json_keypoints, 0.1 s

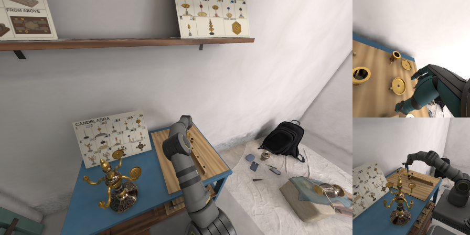R 630 -196 75, -1 0 -100, 75 -66 -1, 44, tips 13 1 105, 12 78 105, 5 36 62. Base. Camera 22 127 706, 76 -29 -59, -36 -93 0
{"arm": {"points": [630.8, -196.4, 194.9, 606.0, -175.2, 75.1, 653.7, -217.1, 74.6], "thumb": [12.5, 0.8, 104.7], "index": [12.4, 77.5, 105.2], "middle": [5.2, 36.4, 62.0]}, "base": [0.0, 0.0, 0.000]}

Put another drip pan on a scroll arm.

{"arm": {"points": [636.7, -215.5, 187.0, 613.9, -193.1, 67.1, 659.2, -238.1, 67.0], "thumb": [12.5, 0.7, 104.7], "index": [12.4, 77.4, 105.2], "middle": [5.2, 36.4, 62.1]}, "base": [0.0, 0.1, 0.000]}
